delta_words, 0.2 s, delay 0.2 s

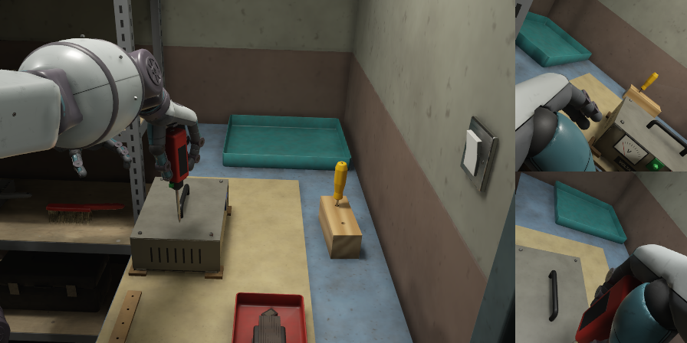R -154 471 946, 3 100 2, 53 -4 85, 36, tips 20 27 153, 34 83 155, 9 84 154. L -393 617 1229, 57 39 -72, -78 0 -62, 105, tips 22 5 153, 30 -121 155, 6 -121 154. Base. Camera 1549, 1 45 89, 100 -3 0

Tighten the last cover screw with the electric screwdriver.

R right 47 cw 26 close 15t505535490i498484495m499482493 L down 1 tipaway 0 close 1t500500500m500500500 B500500500
